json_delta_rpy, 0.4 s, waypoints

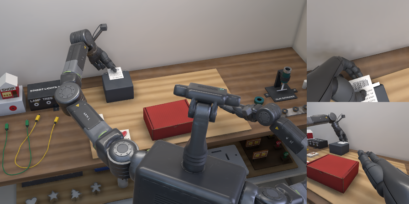R 467 50 908, -27 61 -74, 66 68 32, 30, tips 55 104 74, 27 143 96, 4 154 102, -18 145 97, -40 123 85. L 585 544 909, 1 -69 -72, -68 -53 50, 27, tips 15 -26 124, 24 -68 126, 6 -68 125, -10 -40 66, -21 -39 60. Base. Camera -619 -180 1986, 68 30 -67, 40 -91 0

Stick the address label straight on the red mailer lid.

{"right": {"position": {"x": 0.4, "y": -0.5, "z": -0.6}, "rotation": {"roll": 0.0, "pitch": -0.4, "yaw": -0.1}, "thumb": {"thumb_x": 0.0, "thumb_y": 0.0, "thumb_z": -0.1}, "index": {"index_x": 0.0, "index_y": 0.2, "index_z": -0.3}, "middle": {"middle_x": 0.1, "middle_y": -0.8, "middle_z": -0.2}, "ring": {"ring_x": -0.1, "ring_y": 0.0, "ring_z": 0.0}, "little": {"little_x": 0.0, "little_y": -0.1, "little_z": 0.1}}, "left": {"position": {"x": -0.3, "y": 0.0, "z": -0.1}, "grip": 0.20, "thumb": {"thumb_x": 0.0, "thumb_y": -3.7, "thumb_z": 0.1}, "index": {"index_x": 0.0, "index_y": 6.0, "index_z": 0.0}, "middle": {"middle_x": 0.0, "middle_y": 5.0, "middle_z": 0.0}, "ring": {"ring_x": 0.0, "ring_y": 0.0, "ring_z": -0.5}, "little": {"little_x": -0.1, "little_y": -0.1, "little_z": 0.0}}, "base": {"forward": 0.1, "left": 0.0, "turn_left": 0.0}}
